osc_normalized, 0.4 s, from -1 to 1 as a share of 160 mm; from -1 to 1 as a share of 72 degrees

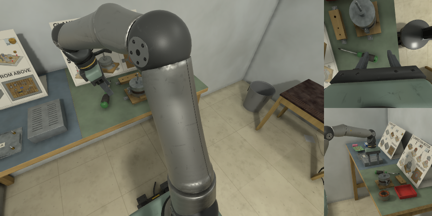R 540 62 119, -2 -30 -96, -100 7 0, 54. Base. Camera 2 112 539, 59 -33 -74, -48 -87 0

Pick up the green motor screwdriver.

[0.070, 0.088, -0.028, -0.274, -0.074, 0.465, 0.01, 0.000, 0.000, 0.000]
